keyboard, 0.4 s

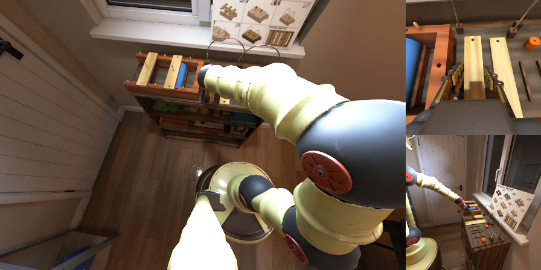R 46 582 526, 9 78 62, 99 0 -14, 54. Base. Camera 628, 0 93 36, 100 0 0

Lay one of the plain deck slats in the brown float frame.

> x13
